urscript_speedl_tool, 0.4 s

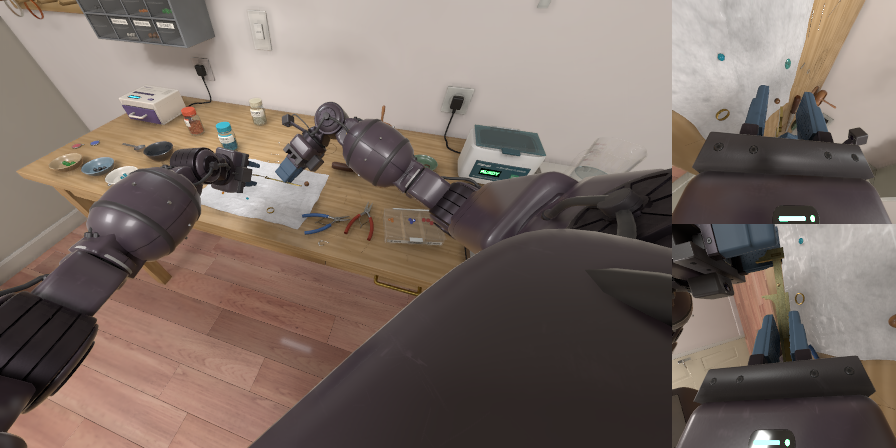R -128 398 518, -70 65 -30, 29 63 72, 15. L -227 412 539, 29 64 71, 23 -77 60, 36. Camera 502, 0 75 66, 100 0 0

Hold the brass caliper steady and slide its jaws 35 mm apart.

speedl(in_tool([0.008, 0.002, 0.008, -0.12, 0.00, -0.11]), a=5) # right
rq_move(231) # right
speedl(in_tool([0.000, 0.001, -0.124, 0.00, 0.00, 0.00]), a=5) # left
rq_move(157) # left
